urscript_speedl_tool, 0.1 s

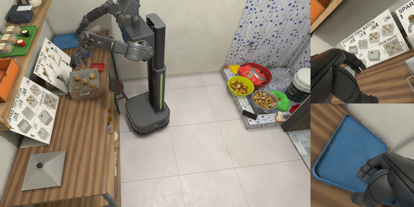R -752 1213 1761, 0 100 0, -100 0 0, 28, tips 12 19 104, 20 60 105, 5 60 105, -8 34 55, -18 33 49. L -477 860 952, 0 100 0, 89 0 46, 54, tips 13 -5 105, 20 -71 105, 5 -73 105, -9 -33 56, -18 -33 50. Base. Camera 1266, 0 80 60, 100 0 0

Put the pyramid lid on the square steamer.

speedl(in_tool([0.011, -0.075, -0.160, 0.00, 0.00, 0.00]), a=5) # right
rq_move(165) # right
set_thumb([0.000, 0.000, 0.000]) # right
set_index([0.000, 0.000, 0.000]) # right
set_middle([0.000, 0.000, 0.000]) # right
set_ring([0.000, 0.000, 0.000]) # right
set_little([0.000, 0.000, 0.000]) # right
speedl(in_tool([-0.169, -0.104, 0.142, 0.08, 0.05, -0.27]), a=5) # left
rq_move(93) # left
set_thumb([0.000, 0.000, 0.000]) # left
set_index([0.000, -0.011, 0.002]) # left
set_middle([0.000, 0.000, 0.000]) # left
set_ring([0.000, 0.000, 0.000]) # left
set_little([0.000, 0.000, 0.000]) # left
set_base([0.000, 0.000, 0.00])
